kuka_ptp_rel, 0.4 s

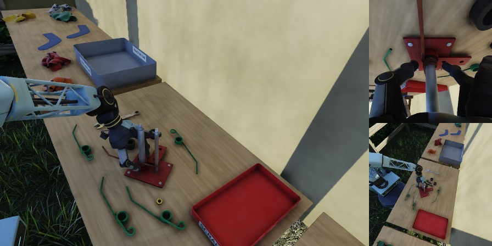R joints 5 17 50 112 -50 58 20, 613 273 56, 43 -24 -87, 61 79 8, 58, tips 0 -42 176, 30 122 160, 0 39 178, -30 122 159. Torso joints 199. Base. Camera 535 -294 716, 30 71 -64, 94 -33 9

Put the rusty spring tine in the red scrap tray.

GRIP(29.6)
SET_thumb({thumb_x 0.0, thumb_y 14.2, thumb_z 0.1})
SET_middle({middle_x 0.0, middle_y -14.6, middle_z 0.0})
